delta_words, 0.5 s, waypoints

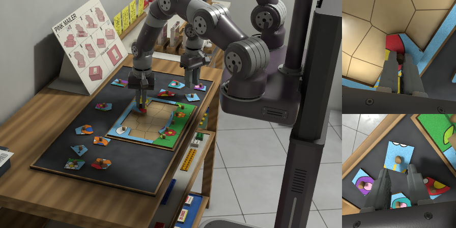R 122 967 1881, 1 100 -1, -75 0 -66, 28. L -71 999 1756, -1 100 0, -100 -1 4, 10. Base. Camera 1041, 2 51 86, 100 -4 0

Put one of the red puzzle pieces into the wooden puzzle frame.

R right 2 down 24 near 2 L down 8 away 2 close 10 B500500500
